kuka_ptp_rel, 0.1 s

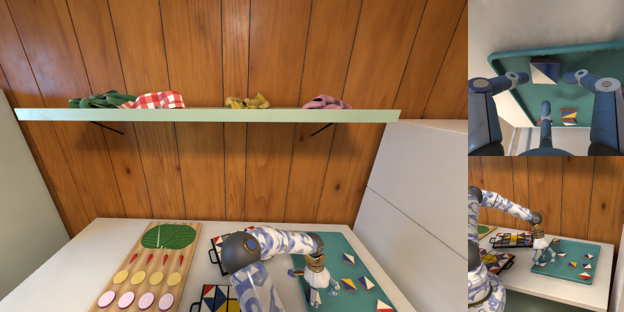R joints -35 62 -70 111 57 52 -22, 468 -163 31, -6 -24 -97, 81 -58 9, 60, tips 0 -38 140, 33 19 140, -33 19 140. Torso joints 504. Base. Camera 33 155 769, 94 3 -35, 4 -100 0

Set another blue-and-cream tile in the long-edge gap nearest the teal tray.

PTP_REL {A1 0.10, A2 0.25, A3 0.22, A4 -0.11, A5 0.14, A6 -0.10, A7 0.26}
GRIP(60.2)
